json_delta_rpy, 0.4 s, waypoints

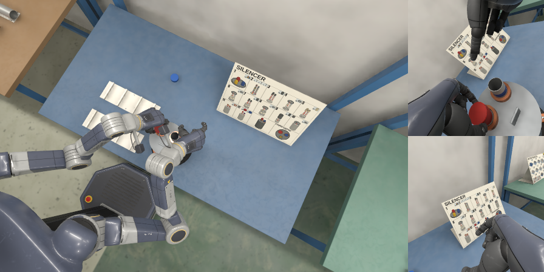R 551 -323 336, 53 37 -76, 57 -82 0, 44, tips 15 7 125, 15 87 126, 6 44 74, -10 40 66, -21 39 60. L 495 -200 265, -3 -6 -100, -86 50 0, 23, tips 15 -20 124, 15 -70 125, 6 -45 62, -10 -43 56, -22 -42 51. Base. Camera 383 -451 1260, 16 8 -98, 46 -89 1

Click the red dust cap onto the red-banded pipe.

{"right": {"position": {"x": -0.5, "y": 0.3, "z": 0.4}, "grip": 0.45, "thumb": {"thumb_x": 0.2, "thumb_y": 0.0, "thumb_z": 0.0}, "index": {"index_x": 0.0, "index_y": -0.2, "index_z": 0.0}, "middle": {"middle_x": 0.0, "middle_y": 0.0, "middle_z": 0.1}, "ring": {"ring_x": 0.0, "ring_y": 0.0, "ring_z": -0.5}, "little": {"little_x": 0.7, "little_y": 0.1, "little_z": -0.5}}, "left": {"position": {"x": 0.3, "y": 0.3, "z": 4.1}, "rotation": {"roll": -0.1, "pitch": -0.2, "yaw": 0.0}, "grip": 0.08, "thumb": {"thumb_x": 2.8, "thumb_y": -29.4, "thumb_z": -8.5}, "index": {"index_x": 4.3, "index_y": 29.1, "index_z": -10.7}, "middle": {"middle_x": 0.0, "middle_y": 0.0, "middle_z": -0.1}, "ring": {"ring_x": -0.1, "ring_y": -0.2, "ring_z": -0.1}, "little": {"little_x": 0.5, "little_y": 0.4, "little_z": 0.4}}, "base": {"forward": -0.1, "left": 0.0, "turn_left": 0.0}}
